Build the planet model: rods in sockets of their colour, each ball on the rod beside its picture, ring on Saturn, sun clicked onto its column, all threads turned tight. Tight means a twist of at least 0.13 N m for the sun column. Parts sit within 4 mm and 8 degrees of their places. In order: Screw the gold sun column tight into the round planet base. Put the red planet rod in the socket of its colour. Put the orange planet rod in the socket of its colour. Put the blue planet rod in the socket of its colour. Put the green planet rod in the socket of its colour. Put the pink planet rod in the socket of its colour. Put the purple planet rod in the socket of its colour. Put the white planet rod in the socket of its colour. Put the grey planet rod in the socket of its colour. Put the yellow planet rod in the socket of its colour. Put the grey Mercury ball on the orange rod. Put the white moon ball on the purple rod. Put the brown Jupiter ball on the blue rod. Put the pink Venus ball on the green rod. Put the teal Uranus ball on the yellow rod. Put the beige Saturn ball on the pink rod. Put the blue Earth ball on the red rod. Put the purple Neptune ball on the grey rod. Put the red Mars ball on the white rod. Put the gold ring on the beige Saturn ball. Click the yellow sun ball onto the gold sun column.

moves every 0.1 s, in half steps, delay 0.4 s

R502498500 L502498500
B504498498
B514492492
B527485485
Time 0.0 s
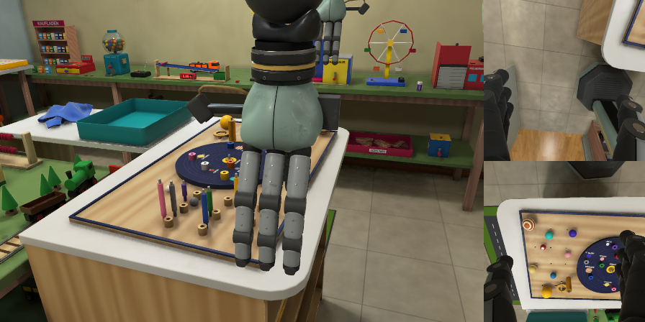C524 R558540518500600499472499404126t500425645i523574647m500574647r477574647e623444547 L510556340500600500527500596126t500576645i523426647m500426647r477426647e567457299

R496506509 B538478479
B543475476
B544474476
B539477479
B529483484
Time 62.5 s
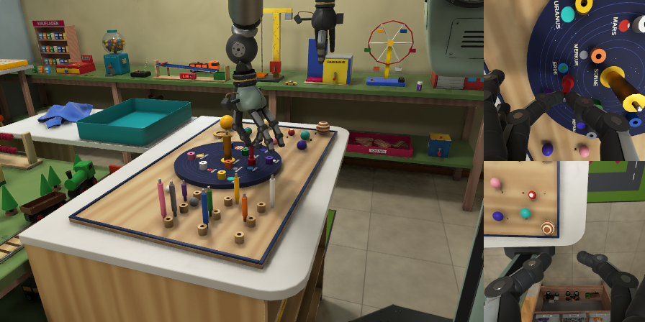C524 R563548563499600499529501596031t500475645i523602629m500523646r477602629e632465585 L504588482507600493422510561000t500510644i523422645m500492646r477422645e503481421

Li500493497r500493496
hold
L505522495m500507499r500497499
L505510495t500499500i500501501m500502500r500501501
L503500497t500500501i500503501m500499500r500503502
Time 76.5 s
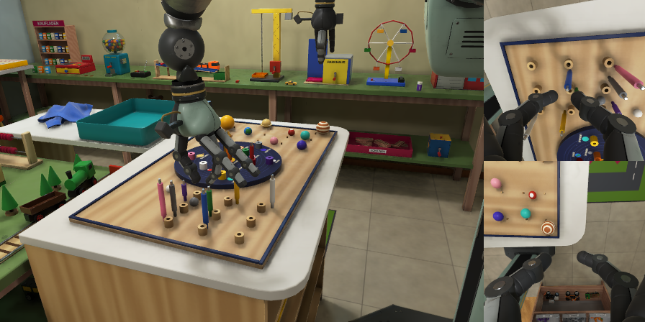C524 R562548563499600499529501596031t500475645i523602629m500523646r477602629e632465585 L480578412508600495414510551015t500517645i523398629m500484647r477397629e507473358

L502500500
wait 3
L500508500
L500516500
L502524500e494522501
L502526498e494528499
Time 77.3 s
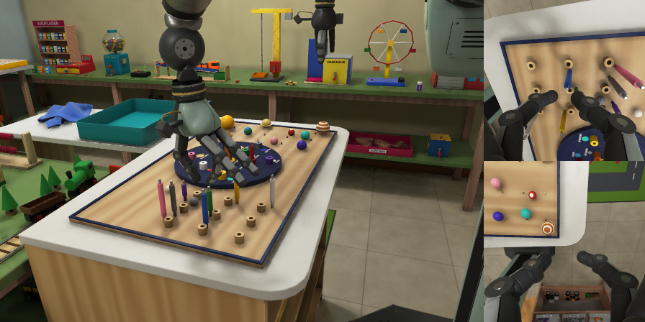C524 R562548563499600499529501596031t500475645i523602629m500523646r477602629e632465585 L480578412508600495414510551015t500517645i523398629m500484647r477397629e507473359

L503518497
L502510498
L502504500502502502500
hold
L500498498500500500500
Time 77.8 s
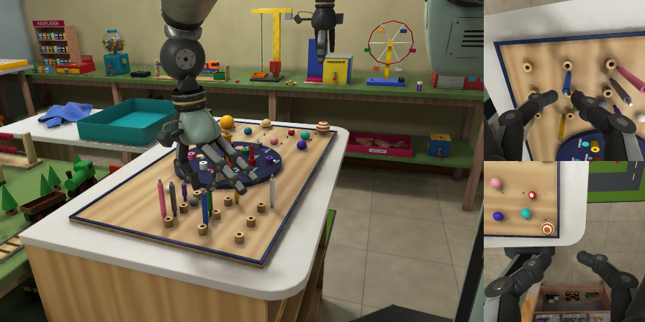C524 R562548563499600499529501596031t500475645i523602629m500523646r477602629e632465585 L480583412508600495414510551015t500517645i523398629m500484647r477397629e506477359

hold
L502498498
Lt500498500m500502500
Lt500495500m500505500
Lt500495500
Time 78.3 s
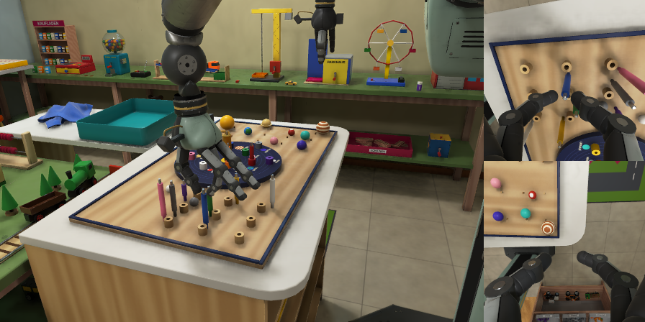C524 R563548563499600499529501596031t500475645i523602629m500523646r477602629e632465585 L480584412508600495415509551015t500517645i523398629m500484647r477397629e506478359

Lt500495500m500505500
Lt500495500m500505500
Lt500495500m500505500
Lt500497500m500501500
Lt500497498i500501501m500505497r500501501
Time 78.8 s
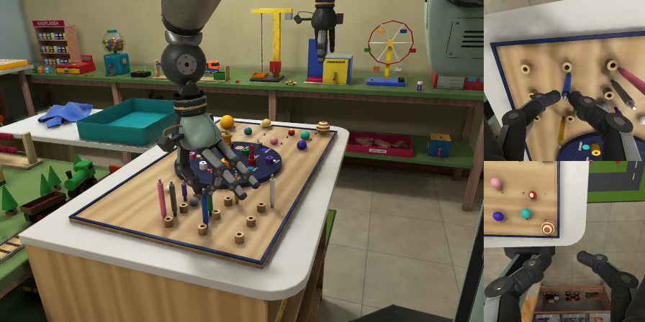C524 R563548563499600499529501596031t500475645i523602629m500523646r477602629e632465585 L480584412508600495415509551007t500514645i523398629m500488647r477397629e506478359

Lt500494497i500505504m500510495r500504503
Li500506505m500511495r500508506
L502496498t500494497i500506505
L502472500i500506505r500506505
L501444504i500507505r500507505
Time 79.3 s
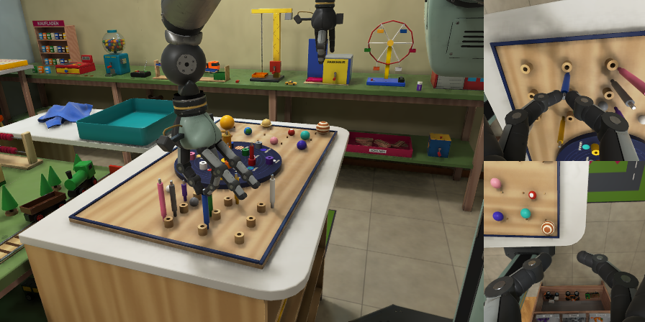C524 R563548563499600499529501596031t500475645i523602629m500523646r477602629e632465585 L480584412508600495415509551002t500511645i523398630m500491647r477398629e506478359

L503420515i500507505
L505408532i500507504r500507504
L507412555i500507504r500507504
L509428573i500507504r500507504e493446564
L508444588i500507504r500507504e491444582
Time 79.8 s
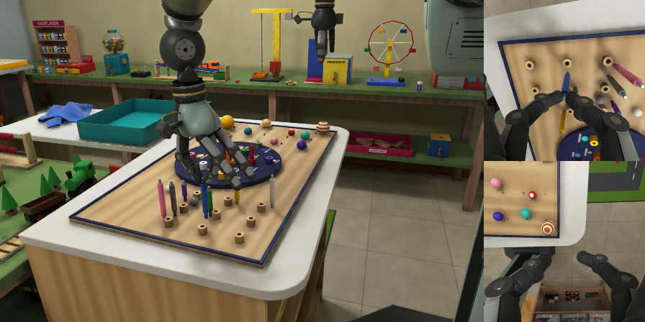C524 R562548563499600499529501596031t500475645i523602629m500523646r477602629e632465585 L480576413508600495415509551001t500510645i523408637m500491646r477408637e507475358

L508456596i500507504r500507504e490460586
L509470600e487480589
L511480603e488490594
L513488601e495488599
L513492603e505482603
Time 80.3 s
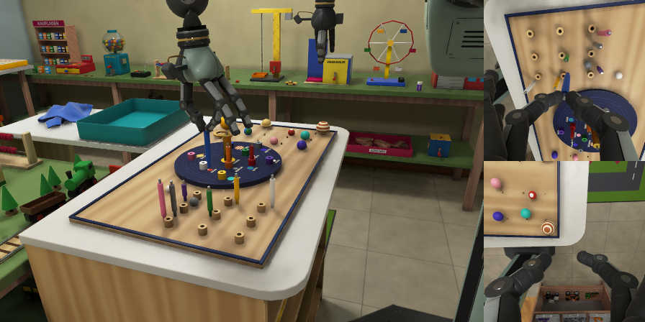C524 R562548563499600499529501596031t500475645i523602629m500523646r477602629e632465585 L481557431508600495415509551001t500510645i523417643m500491646r477417643e506462369

L511498603e507494604
L510500604e507508602
L511504603e511516603
L509506602e519520604
L509510600
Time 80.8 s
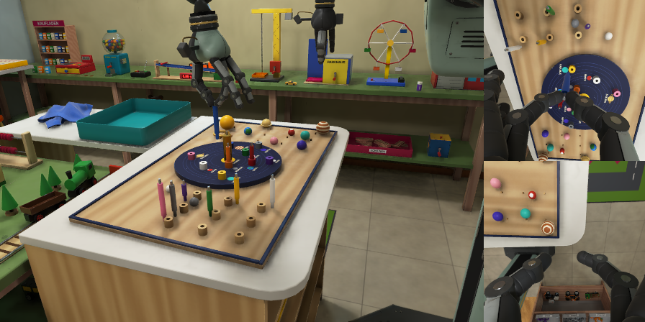C524 R563548563499600499529501596031t500475645i523602629m500523646r477602629e632465585 L484553460508600495415510551001t500510644i523421645m500491646r477422645e505457395

L511514601
L511520601
L510528598
L508540586
L508546569
